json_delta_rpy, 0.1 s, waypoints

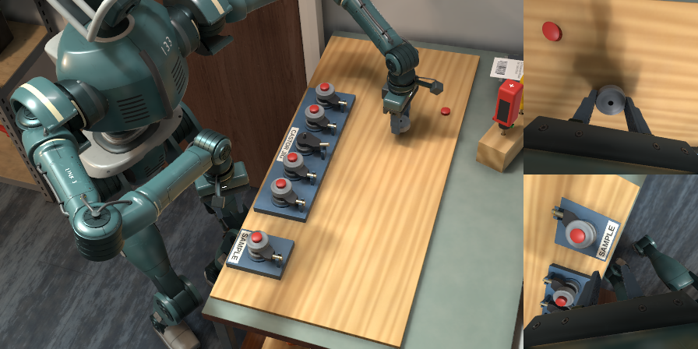R 324 -20 120, 1 0 -100, -52 -85 -1, 37. L 418 484 46, 0 1 -100, 23 -97 -1, 47. Base. Camera 1190 -576 1390, -52 40 -75, 71 69 -12

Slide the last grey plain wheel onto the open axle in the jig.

{"right": {"position": {"x": -0.7, "y": -0.4, "z": 0.8}, "rotation": {"roll": 0.0, "pitch": 0.1, "yaw": -0.1}}, "left": {"position": {"x": -6.1, "y": -4.9, "z": 17.9}, "grip": 0.34}}
